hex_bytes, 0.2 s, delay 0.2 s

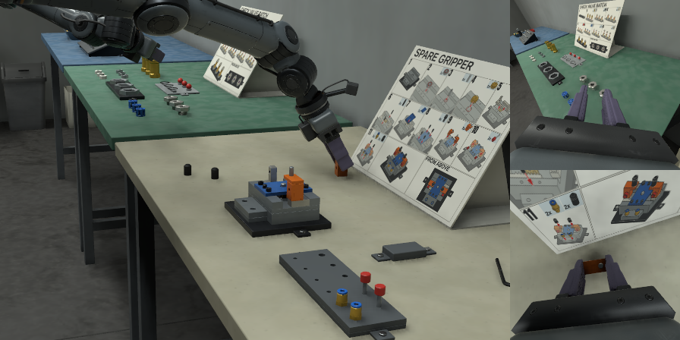R 192 419 1511, 49 87 9, 18 0 -98, 38. L -266 264 1989, 30 38 87, 85 32 -43, 29. Base. Camera 455, 0 28 96, 100 -2 0

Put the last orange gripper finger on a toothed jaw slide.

84885A6E280F7FE7E6B31800800800800800800B17800800800
